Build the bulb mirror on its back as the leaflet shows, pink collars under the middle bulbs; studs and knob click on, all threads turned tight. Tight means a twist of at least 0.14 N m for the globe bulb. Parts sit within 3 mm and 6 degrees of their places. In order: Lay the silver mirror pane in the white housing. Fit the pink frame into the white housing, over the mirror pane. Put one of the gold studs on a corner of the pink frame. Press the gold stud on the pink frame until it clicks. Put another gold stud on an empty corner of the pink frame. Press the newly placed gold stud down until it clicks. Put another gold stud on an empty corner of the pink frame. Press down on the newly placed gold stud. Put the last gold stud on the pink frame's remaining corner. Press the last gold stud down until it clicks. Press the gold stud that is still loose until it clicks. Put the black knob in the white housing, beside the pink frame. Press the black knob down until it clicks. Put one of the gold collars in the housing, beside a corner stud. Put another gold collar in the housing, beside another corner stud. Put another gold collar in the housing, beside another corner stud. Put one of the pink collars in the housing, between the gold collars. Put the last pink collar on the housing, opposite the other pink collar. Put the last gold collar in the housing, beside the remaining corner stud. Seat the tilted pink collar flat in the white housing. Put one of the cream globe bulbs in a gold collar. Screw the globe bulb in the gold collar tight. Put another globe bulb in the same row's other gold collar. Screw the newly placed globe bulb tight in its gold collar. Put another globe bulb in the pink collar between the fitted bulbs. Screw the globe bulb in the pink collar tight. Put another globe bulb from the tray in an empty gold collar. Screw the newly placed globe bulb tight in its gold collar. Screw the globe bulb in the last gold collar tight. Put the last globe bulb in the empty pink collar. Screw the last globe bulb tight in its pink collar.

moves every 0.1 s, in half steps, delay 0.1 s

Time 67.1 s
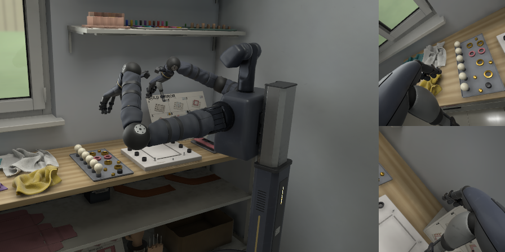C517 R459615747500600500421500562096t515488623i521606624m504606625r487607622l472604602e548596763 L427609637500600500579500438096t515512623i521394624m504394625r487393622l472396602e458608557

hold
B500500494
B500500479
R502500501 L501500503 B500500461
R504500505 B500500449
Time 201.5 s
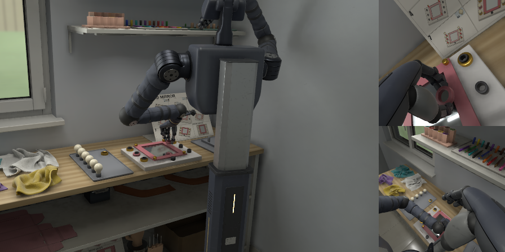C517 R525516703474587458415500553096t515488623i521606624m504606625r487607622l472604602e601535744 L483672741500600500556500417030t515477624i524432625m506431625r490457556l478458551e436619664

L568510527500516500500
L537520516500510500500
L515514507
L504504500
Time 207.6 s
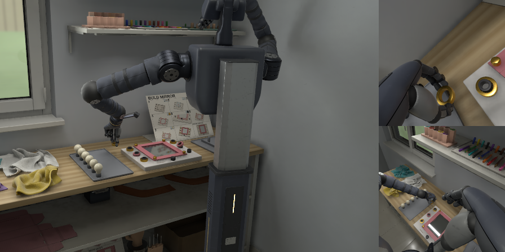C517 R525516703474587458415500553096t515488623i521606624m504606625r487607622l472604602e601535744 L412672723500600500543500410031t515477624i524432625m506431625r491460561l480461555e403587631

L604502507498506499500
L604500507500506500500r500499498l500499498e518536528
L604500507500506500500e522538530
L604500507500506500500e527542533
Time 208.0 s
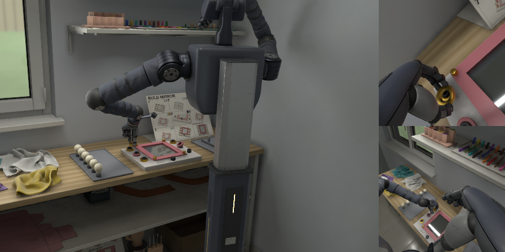C517 R525516703474587458415500553096t515488623i521606624m504606625r487607622l472604602e601535744 L435672724500600500539500408031t515478624i524432625m506431625r491460558l479461553e407595635

L605500506498506499500r499499499l500499499
L604500507500506500500
L604500507500506500500
L605500506r500499499l500499499e547546543
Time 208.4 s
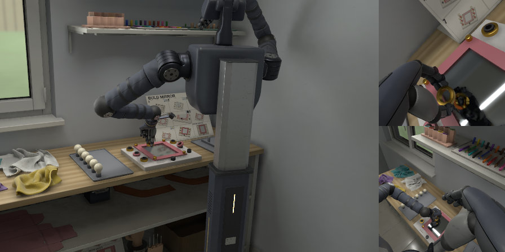C517 R525516703474587458415500553096t515488623i521606624m504606625r487607622l472604602e601535744 L458672726500600500535500406031t515478624i524432625m506431625r490459557l479460552e414605643

L605500506500506500500
L604500507500506500500
L604502507500506500500r500498499
L604500507500506500500e566538545
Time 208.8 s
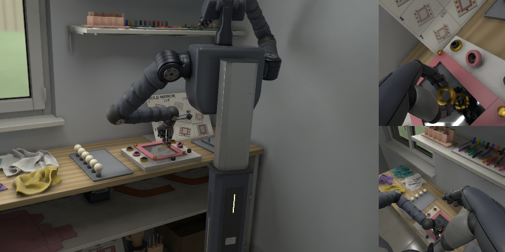C517 R525516703474587458415500553096t515488623i521606624m504606625r487607622l472604602e601535744 L478672727500600500532500405031t515478624i524432625m506431625r490458556l478459551e426615652

L602500506500506500500e566532545
L595502506e566526538
L568512504500504500500
L538520502
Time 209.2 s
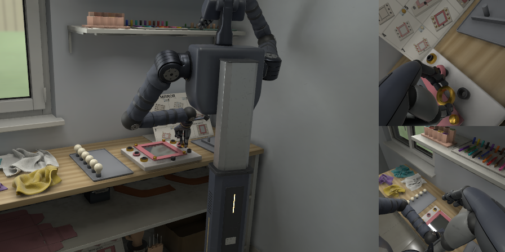C517 R525516703474587458415500553096t515488623i521606624m504606625r487607622l472604602e601535744 L503672729500600500528500404031t515478624i524432625m506431625r490457556l478459551e441623661

L514514499
hold
L498500499
hold
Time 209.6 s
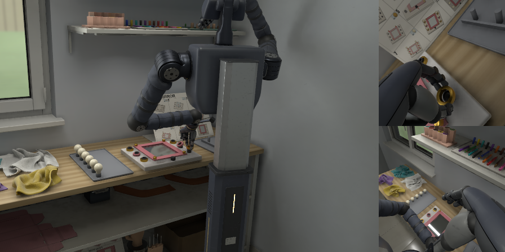C517 R525516703474587458415500553096t515488623i521606624m504606625r487607622l472604602e601535744 L508675729499600500527500404031t515478624i524432625m506431625r490457556l478459551e445625663

hold
L499502502
L498506503
L495508504
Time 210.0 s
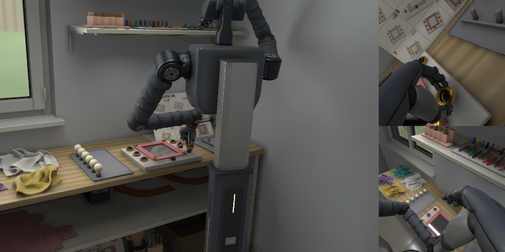C517 R525516703474587458415500553096t515488623i521606624m504606625r487607622l472604602e601535744 L508675729500600500527500404031t515478624i524432625m506431625r490457556l478459551e445625662

L496510502
L497512501
L500510500
L500506500
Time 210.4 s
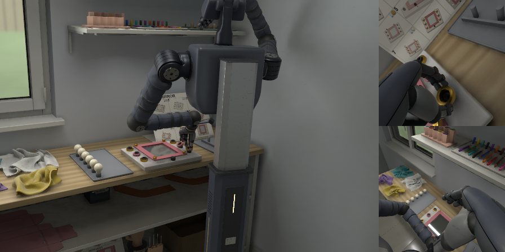C517 R525516703474587458415500553096t515488623i521606624m504606625r487607622l472604602e601535744 L507677730500600500527500404031t515478624i524432625m506431625r490457556l478459551e445625662

hold
hold
hold
L500508500
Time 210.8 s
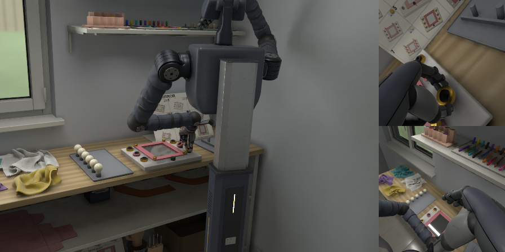C517 R525516703474587458415500553096t515488623i521606624m504606625r487607622l472604602e601535744 L507678730500600500527500404031t515478624i524432625m506431625r490457556l478459551e445625662

L500516500t502486497i499507498m500507498
L500516500t500495499i500502499m500502499
L500508500t500501500i500499500m500499500
Lt500502500i500498500m500498500
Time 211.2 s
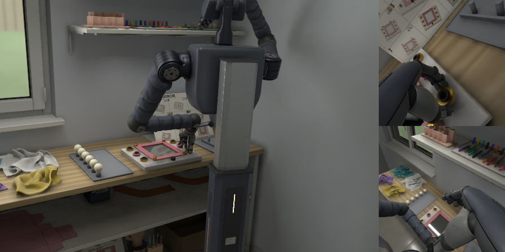C517 R525516703474587458415500553096t515488623i521606624m504606625r487607622l472604602e601535744 L507681730500600500527500404032t515478624i524431625m507431625r490457556l478459551e446625661

L501500498t500503500i500497500m500497500
L501486498t500504500i500496500m500496500
L497466501501500498500t500505500i500495500m500495500r500502504l500500503
L489450507502496492500t500502500i499496500l500501503e476488504
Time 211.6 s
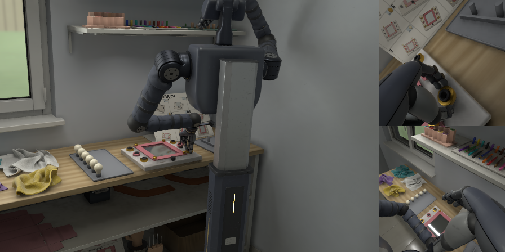C517 R525516703474587458415500553096t515488623i521606624m504606625r487607622l472604602e601535744 L507679730500600500527500404040t515482624i525427625m507426625r490457556l478459551e446625661

L478448512505494484500t500502500i499496500m500497500r500502507l501502506e464484497
L467464520508492472500r500500504l500501503e455482477
L457484525510488464500r500500502l500500503
L449496530514486462500r500500502l500500502
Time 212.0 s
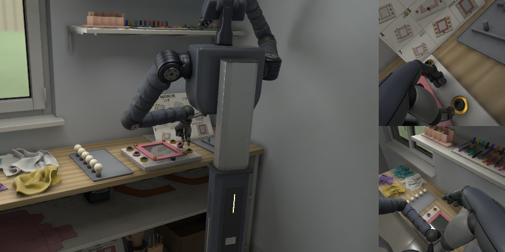C517 R525516703474587458415500553096t515488623i521606624m504606625r487607622l472604602e601535744 L502670733515599505532500405046t515484624i524422625m507423625r490459563l478460556e439622660

L448500531516486458500
L446504530518486459500r500500502
L452508529519486462500r500500502l500500501
L474516524512490472500
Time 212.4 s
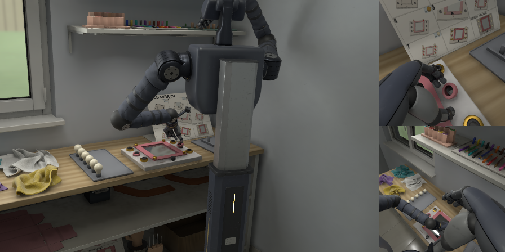C517 R525516703474587458415500553096t515488623i521606624m504606625r487607622l472604602e601535744 L492670741543588520542500409047t515484624i524422625m507423625r490459565l478460558e429619649

L495522516507494485500
L505514508504498493500l501501501
L505504503
hold
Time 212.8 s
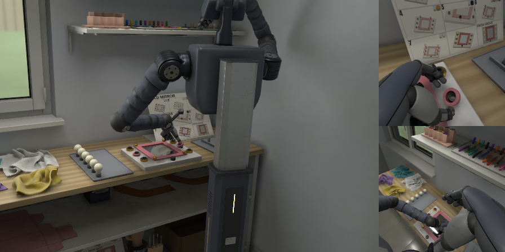C517 R525516703474587458415500553096t515488623i521606624m504606625r487607622l472604602e601535744 L491673744551582526545500411047t515484624i524422625m507422625r490459566l479461560e430620645

hold
L503510502e503502507
L510518506e510506511
L512518507
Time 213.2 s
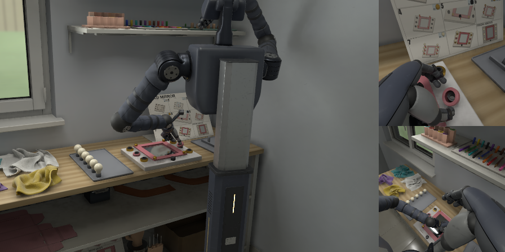C517 R525516703474587458415500553096t515488623i521606624m504606625r487607622l472604602e601535744 L491674744551582526545500411047t515484624i524422625m507422625r490459566l479461560e430621645

L513518506t500496500i500504500m500504500
L510516504t500495500i500505500m500505500
L505510503t500495500i500505500m500505500
L503504502t500496500i500505500m500505500
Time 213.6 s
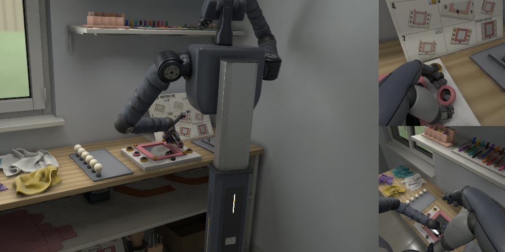C517 R525516703474587458415500553096t515488623i521606624m504606625r487607622l472604602e601535744 L494678746551582526545500411039t515481624i524426625m507426625r490459566l479461560e433623647

Lt500496500i500505500m500505500
Lt500501500i500505500m500505500
L500500500499500502500t500498500i500501500m500501500
L503496499494500513500t501490498i499503499m500504498r500500498l500499498
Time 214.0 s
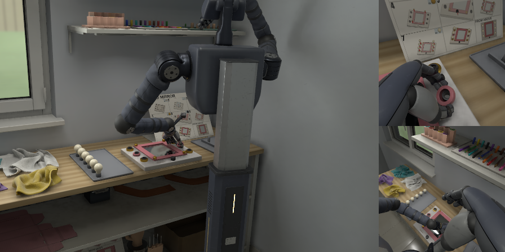C517 R525516703474587458415500553096t515488623i521606624m504606625r487607622l472604602e601535744 L494678746551582526545500411035t515480625i524430626m507430626r490459566l479461560e434623647

L504490500489500521500t501483496i499505498m499506497r500500497l500500497
L507488504486500527500t501482496i499508498m499508497
L509492505484500530500i499509498m500509497r499500497l501500497
L509492505486500531500r499500497
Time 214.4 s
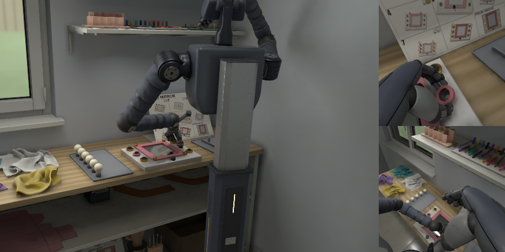C517 R525516703474587458415500553096t515488623i521606624m504606625r487607622l472604602e601535744 L494677746537591518545500411032t516477624i524430625m506430625r491459563l479461557e435623652

L509492505486500531500l501499498e523496550
L510494504484500530500r500499497l500500498
L509494505484500530500
L510494504485500528500r500499497l500500498
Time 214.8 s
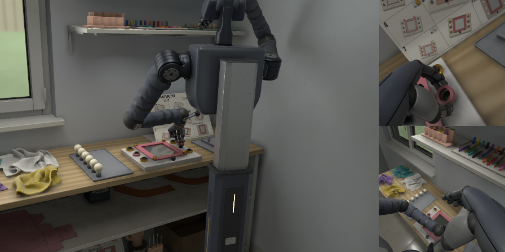C517 R525516703474587458415500553096t515488623i521606624m504606625r487607622l472604602e601535744 L495676746515599507545500411032t515477624i524430625m507430625r490459560l479460554e441622662

L507494504487500525500
L503496502493500515500
Lt500483496r500499498l500499499
hold
